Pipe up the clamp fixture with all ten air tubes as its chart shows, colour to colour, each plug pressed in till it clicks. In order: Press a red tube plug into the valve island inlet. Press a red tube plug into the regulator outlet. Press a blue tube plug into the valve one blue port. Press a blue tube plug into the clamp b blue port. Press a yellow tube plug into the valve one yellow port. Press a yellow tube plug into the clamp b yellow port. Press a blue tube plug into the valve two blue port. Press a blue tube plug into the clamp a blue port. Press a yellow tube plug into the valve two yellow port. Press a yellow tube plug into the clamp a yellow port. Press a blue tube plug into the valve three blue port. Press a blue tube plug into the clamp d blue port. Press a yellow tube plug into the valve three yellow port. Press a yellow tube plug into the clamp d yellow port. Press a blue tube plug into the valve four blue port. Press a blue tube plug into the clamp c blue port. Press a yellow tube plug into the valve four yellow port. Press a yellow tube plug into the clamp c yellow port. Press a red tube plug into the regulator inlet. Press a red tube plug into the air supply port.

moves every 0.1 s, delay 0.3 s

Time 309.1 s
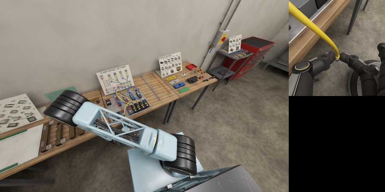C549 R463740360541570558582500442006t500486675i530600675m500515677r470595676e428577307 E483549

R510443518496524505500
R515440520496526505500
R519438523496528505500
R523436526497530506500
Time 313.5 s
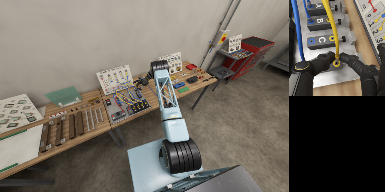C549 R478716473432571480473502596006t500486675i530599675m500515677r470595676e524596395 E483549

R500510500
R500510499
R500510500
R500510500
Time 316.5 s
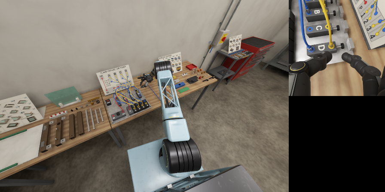C549 R494709483435574484477501597021t500477676i530621660m500521678r470625657e530598396 E483549

R540485519500527487500t500503500i500505496m500498500r500501499e487467487
R538491513499528486500t500503499i500504496m500496499r500500501
R534495508497529485500t500510497i500502499m500486495r500496504
R532499503495529485500t500501501i500504496m500499501r500501500
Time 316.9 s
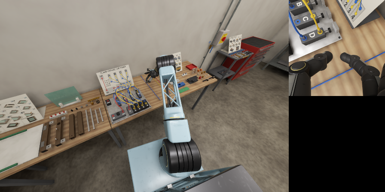C549 R511699493444583502505501600014t500479675i530619662m500516677r470623658e532586393 E483549

R529503498494529485500t500500501m500504502r500501499
R526507493493528485500t500501500i500501499m500499500r500501498
R521510485493526485500t500499501i500502498m500501501r500502498
R517515478493525484500t500503501m500497501
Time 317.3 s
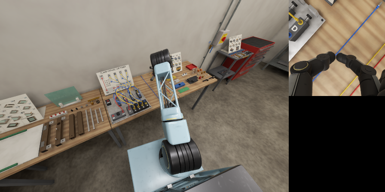C549 R526698496466593516546501589003t500484675i530622659m500510676r470622659e524577389 E483549

R511521469493523484500t500503501m500499502e447509489
R506526463494520485500t500504501m500497501e445514488
R502532462495515487500t500505500m500495500
R500534467496512489500t500505500
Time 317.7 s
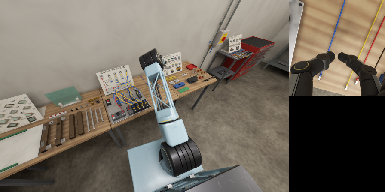C549 R535702491488598516573498568005t500483676i530624657m500512677r470624657e509576386 E483549

R500533476497508491500t500507497i500498502m500490496r500497502
R499529485498504494500t500515493i500495505m500477489r500493506
R500521493t500510495i500493506m500484492r500493506
R500513497t500504499i500492506m500494498r500492506
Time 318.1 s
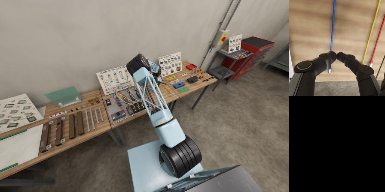C549 R537715475510599509587487548000t500488676i530625657m500509679r470625657e490582382 E483549

R500506499t500502499i500492506m500496498r500492506
Rt500502499i500492506m500496498r500492506
Rt500502498i500492505m500496498r500494504
R500500500i500495503r500496503
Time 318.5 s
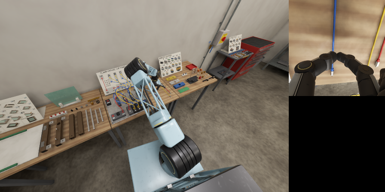C549 R537723472514599507587485546000t500489676i530616664m500508678r470616664e486588382 E483549

R500501500i500498501r500498501
R500505500t500502499i500501499r500501500
R500511500500501500500
R500519500i500501499m500497498
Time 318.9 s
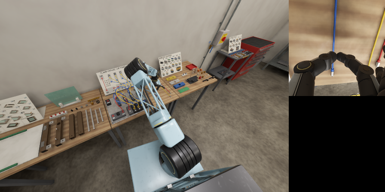C549 R537723472514599507587484546000t500488676i530608669m500508678r470609668e486588382 E483549

R500525499r500501499
R501526499i500501500r500502499
R501522499t500502499i500501500r500501499e500516505
R501516499
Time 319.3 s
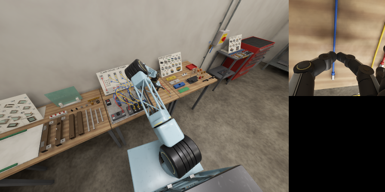C549 R537729472514599507588484546000t500488675i530609668m500508678r470611668e486591383 E483549

R501510497r500502498
R504505492t500505498i500501499m500491496r500500499
R509505485t500513494i500499500m500478489r500498501
R514504476t500520489i500495503m500466479r500493504
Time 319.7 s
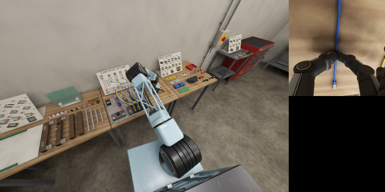C549 R537737472514599507587484546000t500489675i530610668m500508678r470611668e487598385 E483549

R517503468t500520489i500492505m500465478r500492505
R519503464t500520490i500492505m500465479r500492505
R519503463i500492505r500492504e507480496
R520502463t500520490i500493504r500492504e509481497
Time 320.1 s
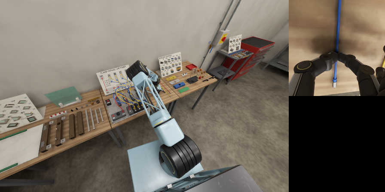C549 R541738465514599508588484546000t500492673i530608669m500508677r470608669e488594385 E483549

R520502462r500493503e513481498
R520502463m500464479e515481498
R518502465t500521490i500498501
R514502472r500498501
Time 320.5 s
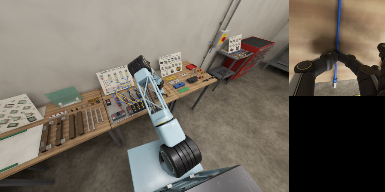C549 R548738450514599508588484546000t500492673i530599675m500508677r470598674e491585383 E483549

R510503480r500499501
R506503489
Ri500499500m500463478
hold
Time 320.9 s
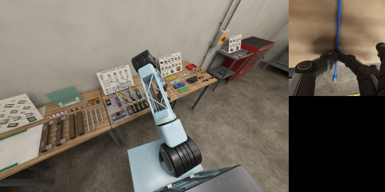C549 R554737438513599508588484546000t500492674i530597676m500508678r470595676e498576382 E483549

Ri500499500
Ri500499500
R500500499
R501496498t500520490
R501491495500502498500t500514493i500508496m500473485r500508496
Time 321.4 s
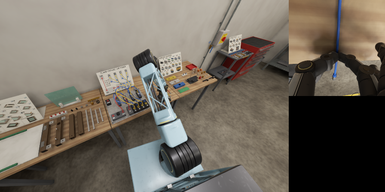C549 R555737436514599507588485546000t500493674i530595676m500509678r470595676e500575382 E483549

R502487491501505497500t500504498i500520489m500489495r500517491
R503489481502509494500t500493501i500520489m500505500r500522487
R506494473502513491500t500496501i500520487m500503500r500519487
R507499467501515489500t500494501i500514489m500505500r500514489
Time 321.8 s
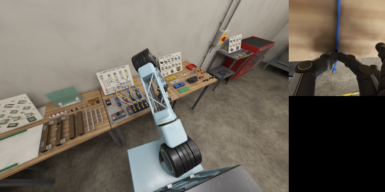C549 R555735435515599507588483544000t500492674i530598674m500508678r470599674e498574381 E483549

R507502467500516489500t500497501m500502500r500509493
R507507473500514491500t500494501m500505500
R506511481500510493500t500492500m500507500
R503512490500505496500t500490500m500509500
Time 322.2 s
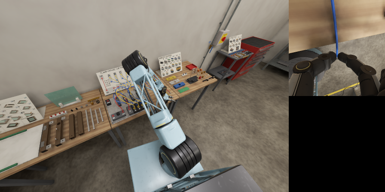C549 R558733425526596506592473529001t500487675i530620661m500512678r470620661e486574376 E483549

R500510495t500493500r500502498
hold
R500502500500500499500
hold
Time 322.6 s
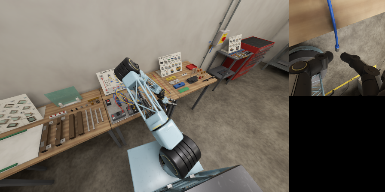C549 R560737416536593502592464514018t500478676i530625657m500520678r470623659e474583373 E483549

hold
R502502503497499500500
R503504505494499500500e490521502
R504508507491498499500
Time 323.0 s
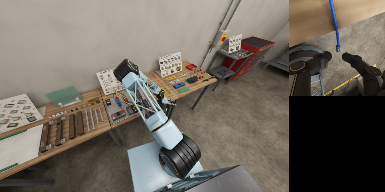C549 R560738416537593502592463514023t500476676i530625657m500522678r470623659e473585373 E483549

R504510507491498499500
R506512505493498499500
R506512502
R505513499
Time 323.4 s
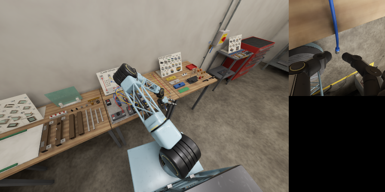C549 R562740418538592494591464520023t500476676i530625657m500522678r470623659e470593374 E483549

R504511499500500500500
R504508499
R503505499
hold
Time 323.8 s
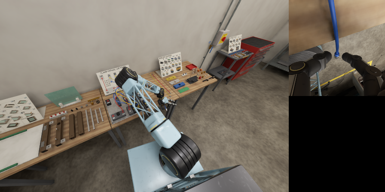C549 R564745419538592490591465523023t500476676i530625657m500522678r470623659e470601377 E483549

R500501500
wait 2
Rt500502500m500499500r500502498
Rt500505500m500496500
hold
